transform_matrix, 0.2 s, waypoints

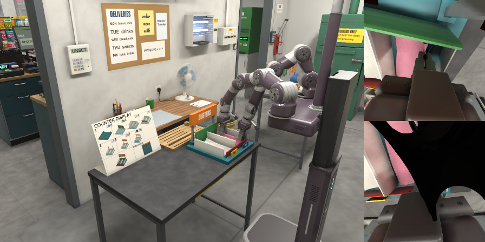R 376 -19 64, 23 6 -97, 1 -100 -6, 8. L 517 -18 61, 1 8 -100, 0 -100 -8, 8. Base. Camera -371 1444 832, 61 -70 -37, -76 -65 -1
right matrix: 0.973 0.009 0.231 0.376 -0.005 -0.998 0.062 -0.019 0.231 -0.062 -0.971 0.064; gripper: 0.008
left matrix: 1.000 0.003 0.007 0.517 0.003 -0.997 0.079 -0.018 0.007 -0.079 -0.997 0.061; gripper: 0.008
base: 0.000 0.000 0.000

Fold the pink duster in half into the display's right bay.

right matrix: 0.973 0.009 0.230 0.375 -0.004 -0.998 0.056 -0.024 0.230 -0.055 -0.972 0.057; gripper: 0.004
left matrix: 1.000 0.002 0.005 0.517 0.001 -0.998 0.060 -0.024 0.005 -0.060 -0.998 0.054; gripper: 0.005
